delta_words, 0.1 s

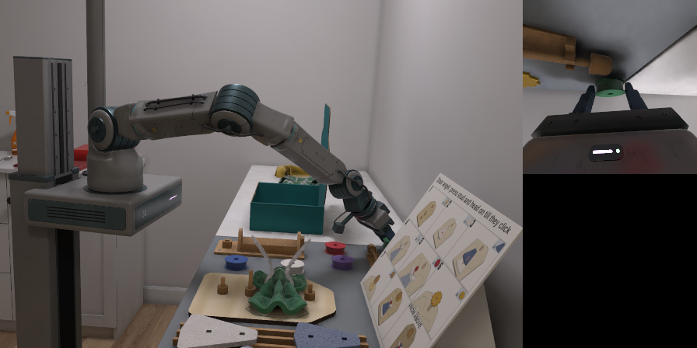R 368 425 1363, 64 73 25, -36 -1 93, 55. Base. Camera 454, 1 18 98, 100 -4 0

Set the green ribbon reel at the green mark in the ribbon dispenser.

R left 22 up 22 near 4 tipnear 1 cw 1 tipleft 6 close 5 B500500500
